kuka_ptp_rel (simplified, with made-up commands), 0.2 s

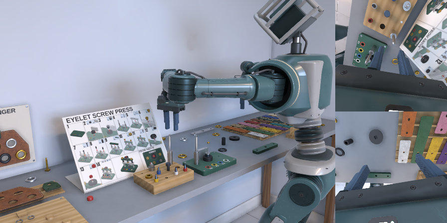R joints 87 80 -84 124 -88 94 -136, 351 -339 193, -1 -1 -100, 0 -100 1, 110. L joints 96 57 -94 108 -86 90 -41, 438 254 198, -1 -1 -100, 100 -3 -1, 33. Torso joints 430. Base. Camera -272 1241 540, 58 -78 -22, -81 -59 -3

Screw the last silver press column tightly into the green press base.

R: PTP_REL {A1 -0.01, A2 0.08, A3 0.00, A4 0.03, A5 0.00, A6 -0.03, A7 -0.04}
L: PTP_REL {A1 -0.58, A2 0.42, A3 -0.18, A4 -1.25, A5 -0.82, A6 -0.77, A7 -0.51}
